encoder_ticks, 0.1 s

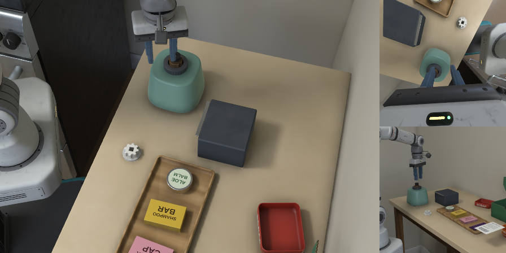R joints 4 -1 107 0 74 88, 455 -27 187, -1 0 -100, -100 4 1, 38. Torso joints 385. Camera 347 -834 1077, 12 56 -82, 98 -20 0
2092,2037,3265,2047,2894,3054,38,385

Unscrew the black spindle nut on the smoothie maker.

2064,2053,3255,2049,2888,3378,38,385
